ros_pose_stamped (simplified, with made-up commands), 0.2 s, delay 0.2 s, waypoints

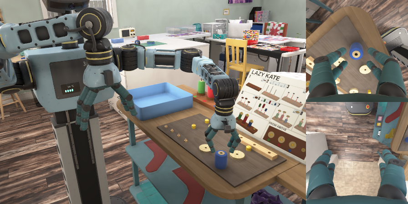R 508 -43 1154, 0 0 -100, 0 100 0, 112, tips 19 -66 131, 19 66 131, -19 66 131, -19 -66 131. L 524 361 920, 0 0 -100, -61 -79 0, 48, tips 19 32 131, 19 -32 132, -19 -32 131, -19 32 131. Base. Camera 1049 -229 1408, -80 48 -37, 53 85 -5
right_pose: {position: {x: 0.5082, y: -0.0430, z: 1.1541}, orientation: {x: 0.000, y: -1.000, z: 0.001, w: 0.001}}
right_gripper: {position: 0.1117}
right_thumb: {thumb_x: 0.0186, thumb_y: -0.0658, thumb_z: 0.1312}
right_index: {index_x: 0.0186, index_y: 0.0657, index_z: 0.1312}
right_middle: {middle_x: -0.0186, middle_y: 0.0657, middle_z: 0.1312}
right_ring: {ring_x: -0.0186, ring_y: -0.0657, ring_z: 0.1312}
left_pose: {position: {x: 0.5241, y: 0.3614, z: 0.9195}, orientation: {x: -0.946, y: 0.324, z: 0.001, w: 0.000}}
left_gripper: {position: 0.0476}
left_thumb: {thumb_x: 0.0190, thumb_y: 0.0315, thumb_z: 0.1314}
left_index: {index_x: 0.0186, index_y: -0.0323, index_z: 0.1315}
left_middle: {middle_x: -0.0186, middle_y: -0.0320, middle_z: 0.1314}
left_ring: {ring_x: -0.0186, ring_y: 0.0321, ring_z: 0.1313}
base: {forward: 0.0000, left: 0.0000, turn_left: 0.000}

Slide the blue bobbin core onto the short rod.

right_pose: {position: {x: 0.5080, y: -0.0429, z: 1.1542}, orientation: {x: 0.000, y: -1.000, z: 0.001, w: 0.001}}
left_pose: {position: {x: 0.5226, y: 0.3652, z: 0.9105}, orientation: {x: -0.946, y: 0.324, z: 0.003, w: 0.001}}
left_thumb: {thumb_x: 0.0190, thumb_y: 0.0317, thumb_z: 0.1314}
left_index: {index_x: 0.0186, index_y: -0.0322, index_z: 0.1316}
left_middle: {middle_x: -0.0186, middle_y: -0.0324, middle_z: 0.1314}
left_ring: {ring_x: -0.0186, ring_y: 0.0325, ring_z: 0.1314}
base: {forward: 0.0000, left: -0.0001, turn_left: 0.000}
